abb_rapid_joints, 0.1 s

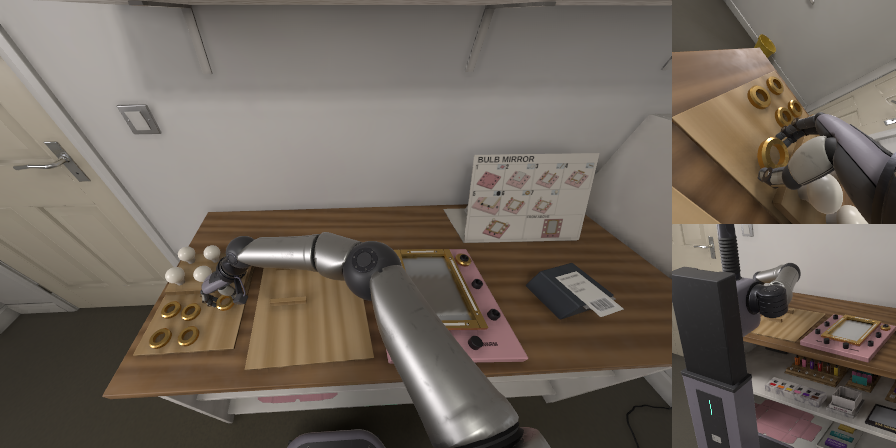R joints 96 -13 66 61 -51 -38 -35, 445 278 45, 0 0 -100, -3 100 0, 41, tips 13 11 105, 20 64 105, 5 64 106, -8 34 50. Torso joints 701. Base. Head -3 43. Camera 134 -4 599, 73 -4 -68, -5 -100 0
MoveAbsJ [95.8,-12.9,65.8,61.0,-50.6,-38.0,-35.3], vmax, fine, tool0;
g_MoveTo 40.8;
Set_thumb [13.0,10.6,104.8];
Set_index [20.3,63.8,105.5];
Set_middle [5.1,64.0,105.5];
Set_ring [-8.1,34.2,49.6];
Set_torso [700.9];
Set_base [0.0,0.0,0.0];
Set_head [-2.9,42.9];

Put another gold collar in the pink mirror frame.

g_MoveTo 26.0;
Set_thumb [13.0,14.6,104.8];
Set_index [20.0,61.5,105.3];
Set_middle [5.1,61.9,104.5];
Set_ring [-8.1,35.2,50.6];
Set_base [0.0,0.1,0.0];
